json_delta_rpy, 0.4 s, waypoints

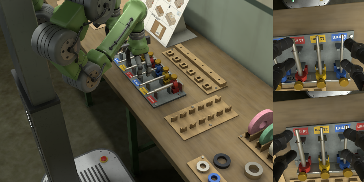R 272 -108 142, 0 -1 -100, 6 100 -1, 75, tips 18 -46 147, 18 45 146, -18 45 146, -18 -45 147. L 273 94 141, 0 0 -100, 11 99 0, 75, tips 19 46 147, 18 -46 146, -18 -46 147, -18 45 146. Base. Camera -245 -1126 1001, 34 68 -65, 88 -48 -4

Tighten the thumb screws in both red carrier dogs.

{"right": {"position": {"x": -3.4, "y": 2.0, "z": -0.6}, "rotation": {"roll": 0.0, "pitch": 0.0, "yaw": 3.4}, "grip": 0.60, "thumb": {"thumb_x": -0.1, "thumb_y": 0.3, "thumb_z": 0.2}, "index": {"index_x": 0.0, "index_y": 0.3, "index_z": 0.0}, "middle": {"middle_x": 0.0, "middle_y": 0.0, "middle_z": 0.3}}, "left": {"position": {"x": -4.2, "y": 1.7, "z": -0.1}, "rotation": {"roll": 0.2, "pitch": 0.4, "yaw": 6.5}, "thumb": {"thumb_x": 0.1, "thumb_y": 0.8, "thumb_z": 0.1}, "index": {"index_x": 0.0, "index_y": -0.3, "index_z": 0.0}, "middle": {"middle_x": 0.0, "middle_y": 0.0, "middle_z": -0.1}, "ring": {"ring_x": 0.0, "ring_y": -0.4, "ring_z": 0.3}}, "base": {"forward": 0.0, "left": 0.1, "turn_left": 0.0}}
